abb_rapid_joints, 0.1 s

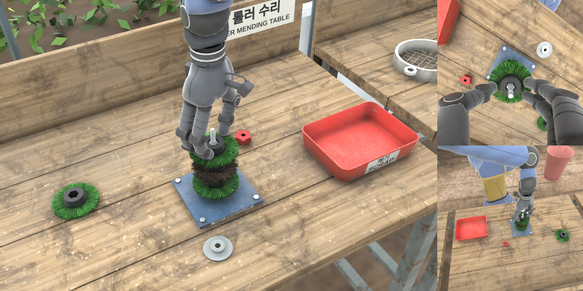R joints 125 24 -118 101 -71 28 62, 768 -90 158, 1 0 -100, -20 98 0, 51, tips 0 -37 176, 15 36 178, -15 36 178. Torso joints 540. Base. Camera 245 347 746, 56 -49 -67, -68 -73 -4
MoveAbsJ [124.9,24.0,-118.5,101.3,-71.2,27.8,62.2], vmax, fine, tool0;
g_MoveTo 50.7;
Set_thumb [0.0,-37.5,176.3];
Set_index [15.2,35.7,177.6];
Set_middle [-15.2,35.7,177.8];
Set_torso [539.8];
Set_base [0.0,0.0,0.0];

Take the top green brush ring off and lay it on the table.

g_MoveTo 42.0;
Set_thumb [0.0,-30.0,176.3];
Set_index [15.2,28.7,177.6];
Set_middle [-15.2,28.2,177.8];
Set_base [0.0,0.1,0.0];
